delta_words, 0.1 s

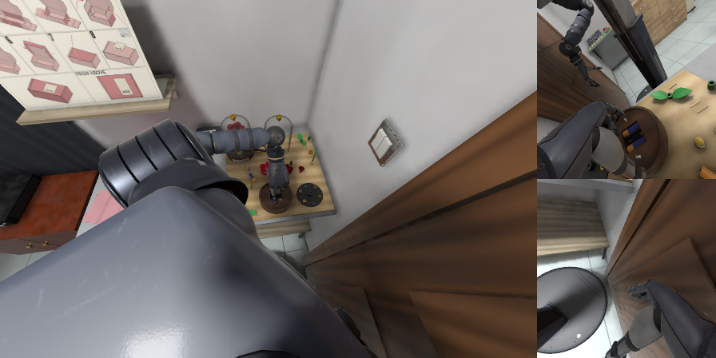R 183 730 -128, -34 90 -27, 60 43 68, 96, tips 15 -12 123, 21 106 124, 4 106 125, -13 107 122, -28 104 102. L 21 663 332, 0 100 0, -13 0 99, 66, tips 15 8 124, 15 -103 124, 6 -43 75, -10 -41 66, -21 -39 59. Base. Head 51 60. Camera 1537, 0 87 50, 100 0 0

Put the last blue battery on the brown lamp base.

R right 0 L left 14 up 5 away 12 tipaway 1 ccw 4 tipright 4 close 21t500486501i500516501m500500500r500500500l500500500 B500500500 E499500
